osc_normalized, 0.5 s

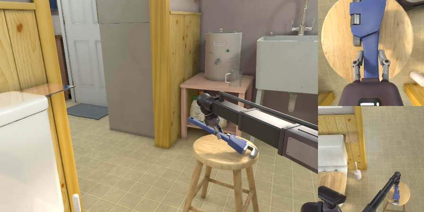R 579 524 571, -7 -47 -88, -99 15 0, 34. Camera -566 349 1120, 86 38 -32, 40 -92 -3

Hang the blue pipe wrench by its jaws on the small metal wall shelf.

[-0.004, -0.001, 0.305, 0.013, -0.001, 0.001, 0.99]
